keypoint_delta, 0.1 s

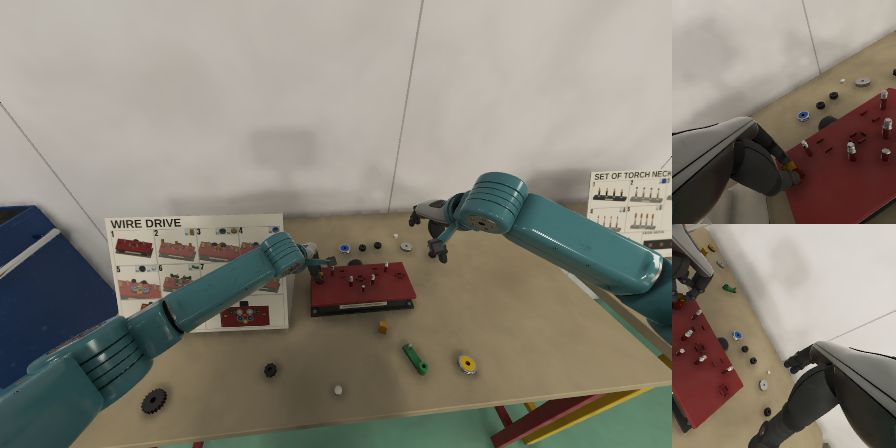R 212 364 418, 18 97 18, -31 -12 94, 96, tips 15 -12 123, 21 106 124, 4 106 125. L -47 507 434, 26 96 3, 10 0 -100, 1, tips 16 -35 124, 16 -57 125, 7 -45 63. Base. Camera 600, 0 61 79, 100 0 0

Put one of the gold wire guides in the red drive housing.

R509497501464500473489513481t500500500i500500500 L500501500500500504501500495t502488497i502513495 B500500500
